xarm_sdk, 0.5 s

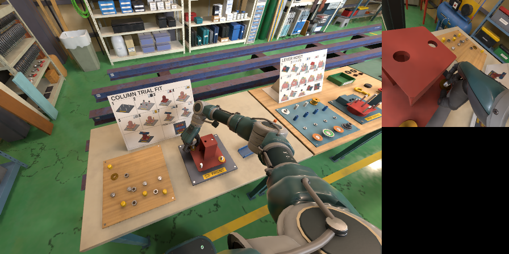R 515 -181 895, -17 -7 -98, -34 94 -1, 17, tips 17 25 107, 17 68 108, 6 45 62, -10 42 56, -22 41 51. Base. Head -20 49. Camera 128 -31 1557, 61 -22 -76, -34 -94 0
arm.set_servo_cartesian([514.7, -181.1, 894.8, -179.4, -10.5, -160.1])
arm.set_gripper_position(151)
arm.move_thumb(17.0, 24.5, 106.6)
arm.move_index(17.5, 67.9, 107.8)
arm.move_middle(6.3, 45.3, 62.5)
arm.move_ring(-9.9, 42.5, 55.9)
arm.move_little(-21.8, 41.4, 50.8)
base.move(0.0, 0.0, 0.0)
head.move(-20.0, 49.2)

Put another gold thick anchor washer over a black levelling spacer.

arm.set_servo_cartesian([514.7, -181.2, 895.2, -179.4, -10.4, -160.1])
arm.set_gripper_position(182)
arm.move_thumb(16.4, 21.7, 106.7)
arm.move_index(17.2, 70.8, 108.1)
arm.move_middle(6.3, 44.5, 63.0)
arm.move_ring(-10.0, 42.0, 56.4)
arm.move_little(-21.2, 41.0, 51.6)
